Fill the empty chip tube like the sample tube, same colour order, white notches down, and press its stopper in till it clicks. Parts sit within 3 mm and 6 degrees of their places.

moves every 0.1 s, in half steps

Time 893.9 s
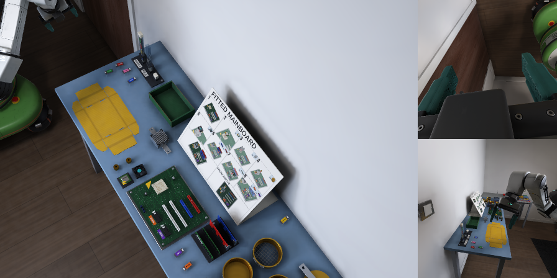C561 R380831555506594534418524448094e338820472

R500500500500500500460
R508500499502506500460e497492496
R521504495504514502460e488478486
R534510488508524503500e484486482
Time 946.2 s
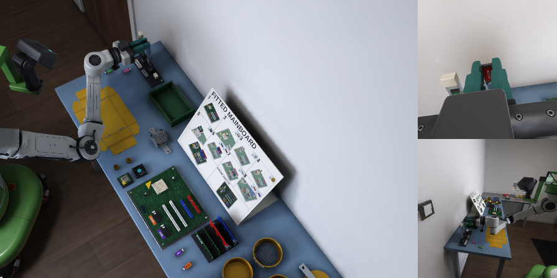C561 R458859557583507556556500417015e404883446

hold
hold
R499498498500500503510
R492498496497500510500e509492499
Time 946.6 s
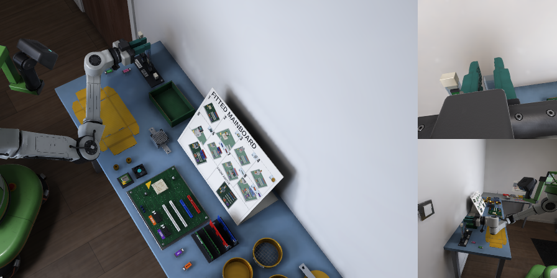C561 R457859557583508556556500417021e404883446

R485496493493500517500
R479498491490496524500
R471500491488494531500
R467504492488492535500
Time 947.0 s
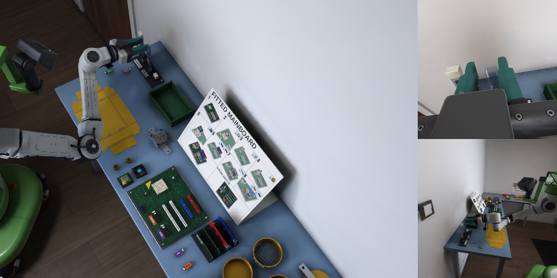C561 R453859555579525556557504418031e406881447

R464506494488490535500
R464506494488490535500
R463506497488488535500
R463510499488488535500e514478510
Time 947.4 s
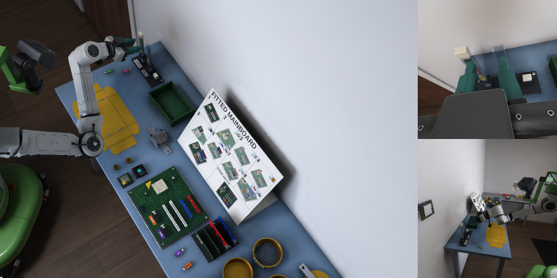C561 R446860554564549559561513422031e408878449

R464512498487488534500
R463514499484488533500
R461516501484488533500
R462518502484488533500
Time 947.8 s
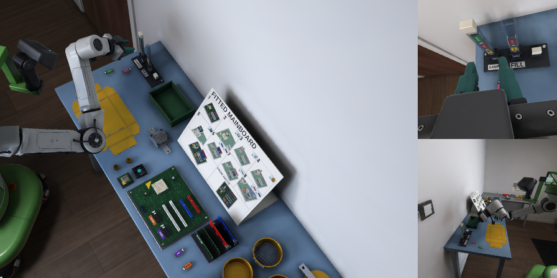C561 R438864554545568558564521426031e410874452

R464520501482490533500
R462524502479490532500
R462526502478490531500
R465530503476492529500
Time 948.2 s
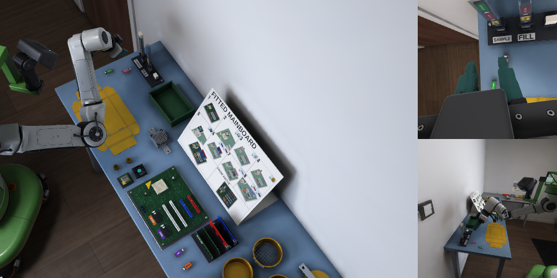C561 R430869555523584549564525427031e411869457

R466534504475494527500
R466538504474498526500e504472527
R470540502471500525500e514460520
R473544500470502524500e517452517
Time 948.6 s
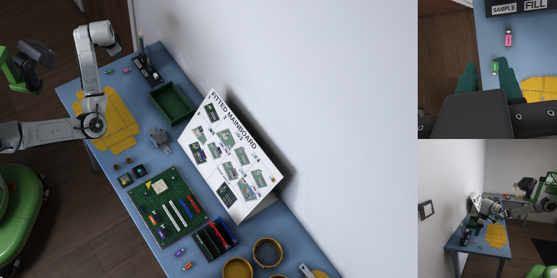C561 R423877555504595532561523424031e412863462

R474546499469506522500e516448518
R478546496469510519500e513448522
R480544497469512519500e509450526
R482542496469514519500e502452530
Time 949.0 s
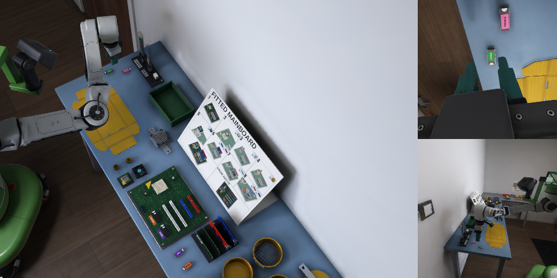C561 R418887555491599510553513416031e415853467

R485540496470514516500e497452534
R488536496474514516500e493462532
R490530497480512514500e488480528
R493524497487508509500
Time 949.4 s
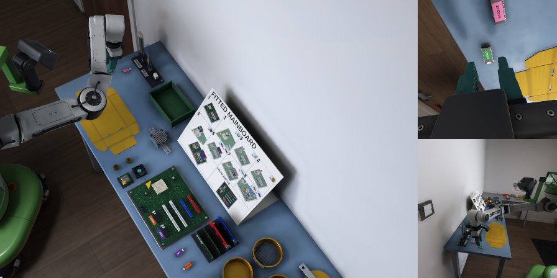C561 R415895554479598493544502410031e413845474

R496520498492504506500
hold
R500502500
hold
